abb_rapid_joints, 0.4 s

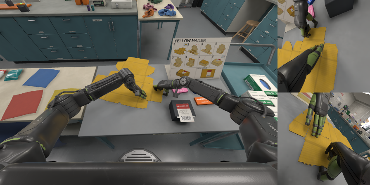R joints 53 39 -76 70 101 -35 -50, 546 -156 800, 7 12 -99, 51 85 14, 29, tips 16 16 107, 16 76 108, 6 44 74, -10 40 66, -22 39 60. L joints 54 18 -69 81 56 -78 -4, 467 38 833, -19 35 -92, -46 80 39, 29, tips 55 -104 74, 27 -143 97, 3 -154 101, -17 -145 98, -39 -121 88. Torso joints 471. Base. Head 0 54. Camera 90 -2 1431, 59 0 -81, 0 -100 0
T_ROB_R: MoveAbsJ [53.1,39.0,-75.6,70.3,101.3,-35.2,-50.1], vmax, fine, tool0;
T_ROB_R: g_MoveTo 29.0;
T_ROB_R: Set_thumb [16.2,16.1,106.8];
T_ROB_R: Set_index [16.2,76.3,107.7];
T_ROB_R: Set_middle [6.2,43.8,74.3];
T_ROB_R: Set_ring [-9.7,40.3,66.4];
T_ROB_R: Set_little [-21.5,39.0,59.6];
T_ROB_L: MoveAbsJ [54.0,17.5,-69.0,80.7,55.6,-78.0,-4.2], vmax, fine, tool0;
T_ROB_L: g_MoveTo 29.4;
T_ROB_L: Set_thumb [55.3,-104.1,74.0];
T_ROB_L: Set_index [27.1,-143.5,96.9];
T_ROB_L: Set_middle [2.6,-153.5,101.3];
T_ROB_L: Set_ring [-17.4,-144.7,98.0];
T_ROB_L: Set_little [-39.4,-121.2,87.6];
Set_torso [471.4];
Set_base [0.0,0.0,0.0];
Set_head [-0.1,54.1];

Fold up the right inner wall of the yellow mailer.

T_ROB_R: MoveAbsJ [57.8,39.0,-79.3,74.9,98.8,-34.6,-42.4], vmax, fine, tool0;
T_ROB_R: g_MoveTo 16.1;
T_ROB_R: Set_thumb [16.3,17.6,106.6];
T_ROB_R: Set_index [16.2,76.5,107.7];
T_ROB_R: Set_middle [6.9,43.8,74.4];
T_ROB_R: Set_ring [-9.8,40.6,66.2];
T_ROB_R: Set_little [-21.0,38.3,59.7];
T_ROB_L: MoveAbsJ [54.6,16.1,-70.1,77.8,56.1,-80.3,-4.5], vmax, fine, tool0;
T_ROB_L: g_MoveTo 13.1;
T_ROB_L: Set_thumb [55.3,-104.2,73.9];
T_ROB_L: Set_index [27.2,-143.5,96.8];
T_ROB_L: Set_middle [4.6,-141.9,112.8];
T_ROB_L: Set_ring [-17.4,-144.8,97.9];
T_ROB_L: Set_little [-40.0,-122.7,85.4];
Set_torso [470.5];
Set_base [0.2,0.1,0.1];
